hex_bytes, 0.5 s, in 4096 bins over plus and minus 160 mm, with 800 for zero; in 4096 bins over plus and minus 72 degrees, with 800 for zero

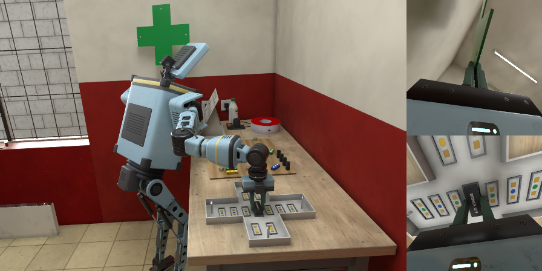R 175 612 961, 0 100 -1, 100 0 3, 27. L -250 157 2079, 3 -100 7, -32 -8 -95, 4. Base. Camera 635, -1 32 95, 100 5 0

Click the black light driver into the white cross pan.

8067FE8008008008009E9800800800800800800FF0800800800
